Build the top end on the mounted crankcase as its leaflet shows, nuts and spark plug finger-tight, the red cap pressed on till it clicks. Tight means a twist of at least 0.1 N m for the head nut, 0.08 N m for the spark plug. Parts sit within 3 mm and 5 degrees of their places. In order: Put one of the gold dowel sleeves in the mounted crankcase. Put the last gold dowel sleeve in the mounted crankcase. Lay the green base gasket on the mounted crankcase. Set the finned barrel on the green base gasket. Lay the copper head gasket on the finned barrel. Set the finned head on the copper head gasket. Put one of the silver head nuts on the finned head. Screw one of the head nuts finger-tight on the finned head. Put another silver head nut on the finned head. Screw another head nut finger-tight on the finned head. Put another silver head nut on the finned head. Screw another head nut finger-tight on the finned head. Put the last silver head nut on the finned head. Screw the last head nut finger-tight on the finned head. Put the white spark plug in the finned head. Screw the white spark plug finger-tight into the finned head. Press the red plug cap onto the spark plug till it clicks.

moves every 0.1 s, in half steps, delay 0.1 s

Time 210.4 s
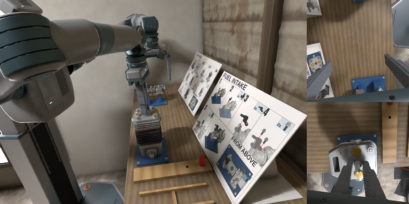C524 R484579412500600500495500400024e444505337 L497571481500600500400500494126e471500562

R497500499500344500500e507530496
R497498499500344500500
R497498499500346500500
R497498499500346500500
R498500501500346500500e507526501
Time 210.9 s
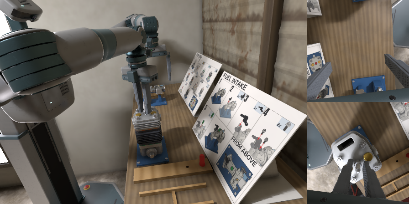C524 R483578412500600500586500449024e445511336 L497571481500600500400500494126e471500562

R497500499499344498500
R498498501499344498500
R497498499499346498500
R497498499500348500500e504520500
R497500499500350500500
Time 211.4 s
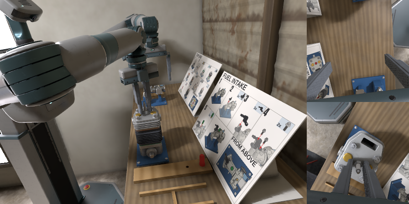C524 R484579412500600500585500553024e446516335 L497571481500600500400500494126e471500562

R497498499500352500500
R497498499499352498500
R498498501499354498500
R498500501499384498500
R497498499497430499500
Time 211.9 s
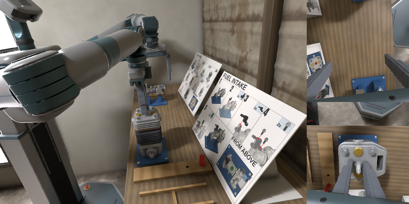C524 R483579412500600500488500599024e447521335 L497571481500600500400500494126e471500562

R497498499
hold
R497498499500498500500
hold
hold
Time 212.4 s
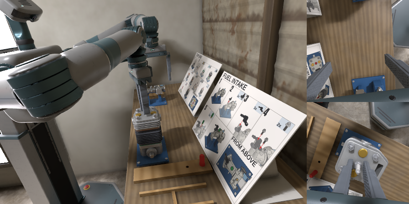C524 R483579412500600499467501594024e447521336 L497571481500600500400500494126e471500562

R497498499500546500476e501494502
R498498501500592500500
R498498501500630500500e499482503
R499498498502644499500
R499498498502648499500
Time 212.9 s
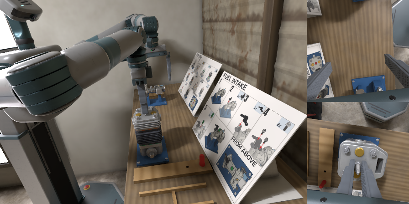C524 R483579412500600500505501600015e447520336 L497571481500600500400500494126e471499562

R499498498502648499500e496480500
R499498498500648500500
R499498498500648500500
R498498496500650500500
R496498497500652500500e496478502
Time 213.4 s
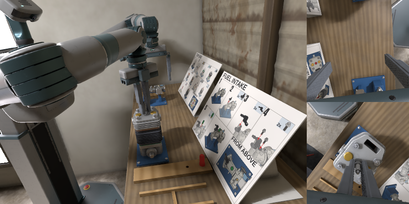C524 R484579412500600500588500547015e446516336 L496571481500600500400500494126e471500562

R496498497500654500500
R496498497500656500500
R496498497500656500500e495474503
R496498497500656500500
R496498497500656500500
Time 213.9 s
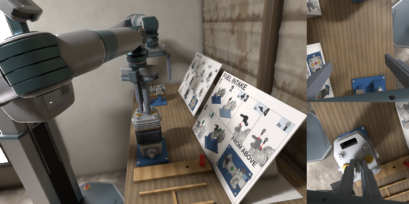C524 R484579412500600500583500445015e445511336 L497571481500600500400500494126e471500562

R496498497500656500500e496474505
R496498497502656499500
R495498498502656499500
R495498498500654500500e495470507
R496498500501654502500
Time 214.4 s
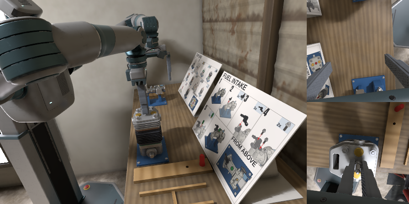C524 R484579412501600500489500401015e444505336 L497571481500600500400500494126e471499562

R496498500501656502500
R496498500501656502500e495466512
R496498500501656502500
R496498500501654502500
R496498500500626500500
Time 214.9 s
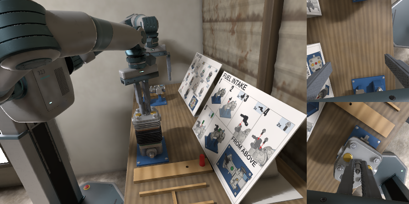C524 R484579412500600500407500464015e442498338 L497571481500600500400500494126e471499562

R496498500500578500500
hold
hold
hold
hold
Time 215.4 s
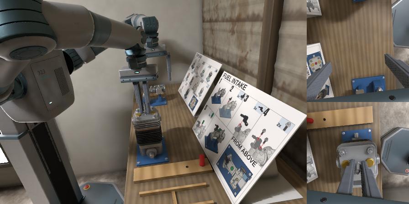C524 R484579412500600499402500519015e441494339 L497571481500600500400500494126e471499562

R498498501500452500514
R498498501500404500509
R497498499500362500500e509536491
R497498499500348500500
R497500499500346500500
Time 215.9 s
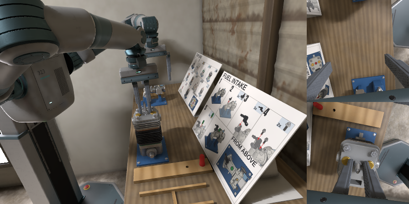C524 R484579412500600500402500479024e442497338 L496571481500600500400500494126e471500562

R497498499500346500500
R497498499499344498500e508532494
R497498499499344498500
R497500499499344498500
R499498498500344500500
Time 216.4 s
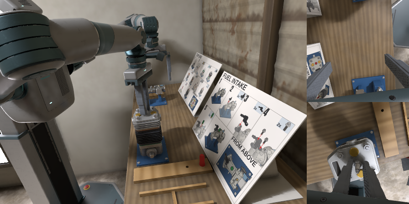C524 R483579412500600500473500404024e443504337 L497571481500600500400500494126e471500562

R499498498500344500500
R499498498500344500500e508530498
R497500499499346498500
R497498499499346498500
R496498500500344500500
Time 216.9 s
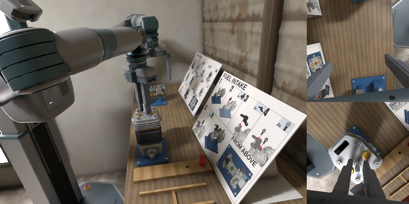C524 R484579412500600500573500432024e445510336 L497571481500600500400500494126e471500562

R498498501500344500500e507526501
R498500501500346500500
R498500501499350498500
R497498499499352498500
R497498499499352498500e505520502
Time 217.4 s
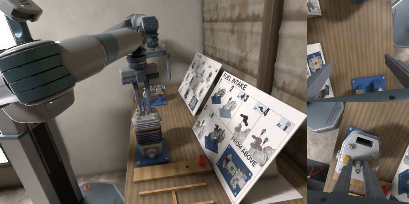C524 R484579412500600500595500532024e446515335 L497571481500600500400500494126e471500562

R497498499498352501500
R497498499497352499500
R497498499499352498500
R497500499500352500500e506522504
R497500499500380500500
